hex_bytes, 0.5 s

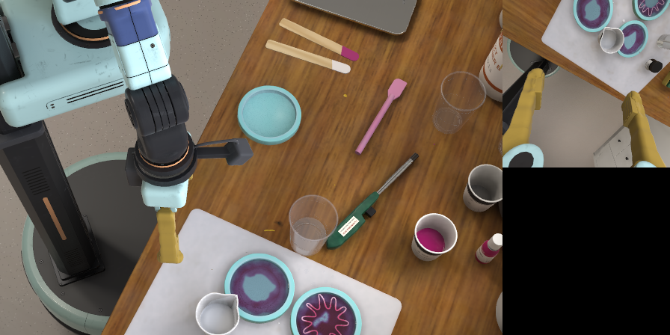R -54 949 374, 4 99 -13, -6 -12 -99, 100. Camera 1189, 4 91 42, 100 -4 0

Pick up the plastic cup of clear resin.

B0F4BFA0E7C894BC20000
